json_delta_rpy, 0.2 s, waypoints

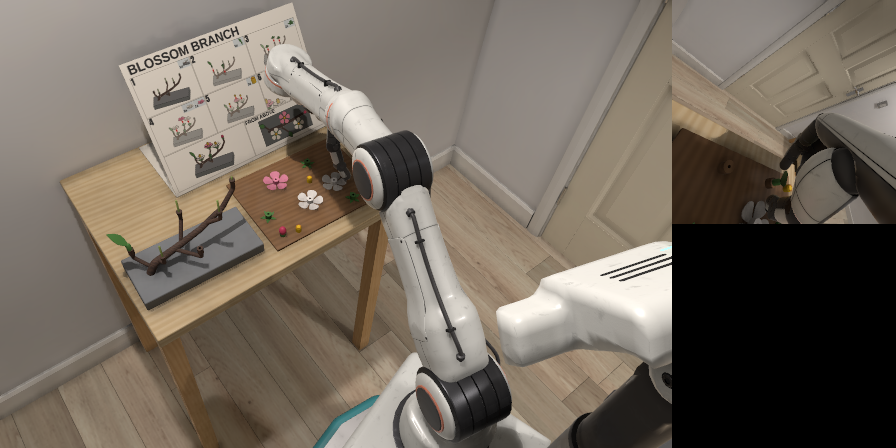R 507 -380 39, -33 20 -92, -62 -78 5, 26, tips 21 34 177, 22 99 178, 9 62 105, -14 57 94, -30 56 85. Base. Camera 44 412 997, 34 -52 -79, -80 -59 4

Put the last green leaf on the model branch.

{"arm": {"position": {"x": 0.1, "y": 0.0, "z": -1.0}, "grip": 0.18, "thumb": {"thumb_x": 0.0, "thumb_y": 2.5, "thumb_z": 0.0}, "index": {"index_x": -0.1, "index_y": -3.3, "index_z": 0.0}, "middle": {"middle_x": -0.1, "middle_y": 0.3, "middle_z": 0.6}, "ring": {"ring_x": 0.0, "ring_y": 0.0, "ring_z": 0.1}, "little": {"little_x": 0.5, "little_y": 0.5, "little_z": -0.4}}, "base": {"forward": 0.0, "left": -0.1, "turn_left": 0.0}}
